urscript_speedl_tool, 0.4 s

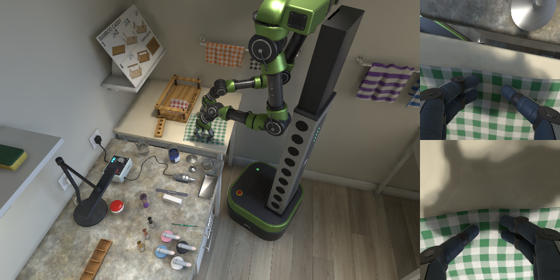R 2 1201 1340, 3 100 -1, 99 -3 -15, 30, tips 0 -24 146, 12 23 146, -12 23 146. L -30 1199 1138, 3 100 -1, -99 3 15, 31, tips 0 24 145, 12 -23 146, -12 -23 146. Base. Camera 1219, 0 73 68, 100 0 0

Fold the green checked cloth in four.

speedl(in_tool([0.000, 0.001, 0.012, 0.00, 0.00, 0.00]), a=5) # right
rq_move(194) # right
set_thumb([0.000, 0.000, 0.000]) # right
set_index([0.000, 0.000, 0.000]) # right
set_middle([0.000, 0.000, 0.000]) # right
speedl(in_tool([0.000, 0.000, 0.012, 0.00, 0.00, 0.00]), a=5) # left
rq_move(193) # left
set_thumb([0.000, 0.000, 0.000]) # left
set_index([0.000, 0.000, 0.000]) # left
set_middle([0.000, 0.000, 0.000]) # left
set_base([0.000, 0.000, 0.000])
